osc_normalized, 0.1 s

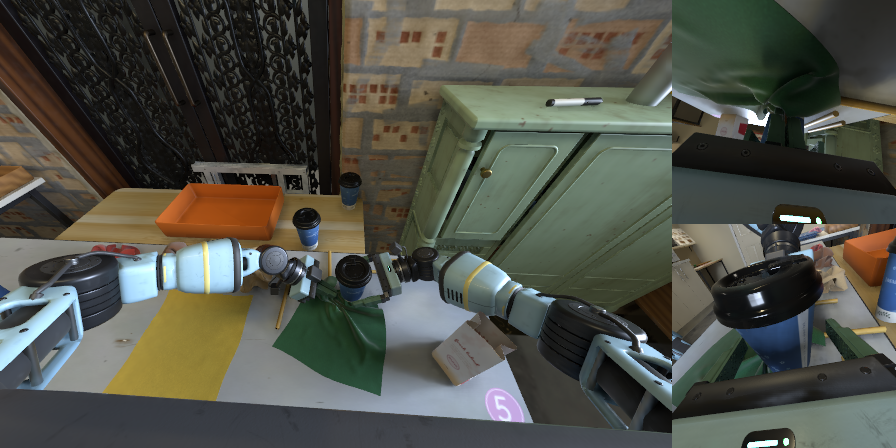R 487 -24 71, -20 95 -24, 98 21 0, 110. L 474 35 38, 0 -70 -71, 100 -1 0, 2. Base. Head 3 45. Camera 161 5 629, 71 4 -71, 5 -100 0

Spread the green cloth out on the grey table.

[0.000, 0.000, 0.000, 0.000, 0.000, 0.000, -1.00, 0.000, 0.000, 0.000, 0.000, 0.000, 0.000, 0.99, 0.000, 0.000, 0.000, 0.000, 0.000]
